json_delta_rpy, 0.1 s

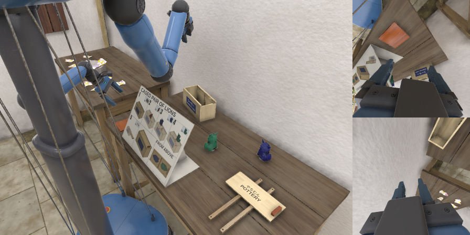R 681 -156 436, 64 13 -76, -76 19 -62, 36. L 359 127 165, 34 -47 -82, 94 19 29, 94. Base. Camera -512 -655 803, 74 36 -57, 42 -91 -2

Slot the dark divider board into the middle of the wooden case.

{"right": {"position": {"x": -2.4, "y": 3.4, "z": -5.4}, "rotation": {"roll": -0.4, "pitch": -0.9, "yaw": 4.0}}, "left": {"position": {"x": -1.0, "y": -3.0, "z": -8.0}, "rotation": {"roll": 0.3, "pitch": 1.4, "yaw": -3.8}}}
